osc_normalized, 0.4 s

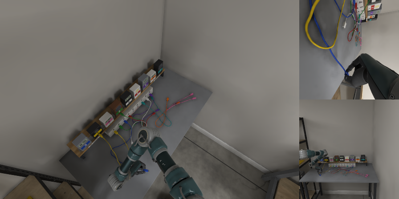R 282 -334 53, -69 4 -72, -7 -100 1, 1, tips 14 34 125, 17 57 127, 7 44 66, -10 41 59, -21 40 54. Base. Camera 225 -186 1119, 7 -55 -83, -99 -13 0

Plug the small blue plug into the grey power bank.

[0.236, 0.132, 0.099, 0.008, 0.004, -0.802, 1.00, 0.000, 0.000, 0.000, 0.000, 0.000, 0.000, 0.000, 0.007, -0.014, 0.001, 0.004, -0.007, -0.004, 0.008, -0.015, 0.000, 0.000, 0.000]
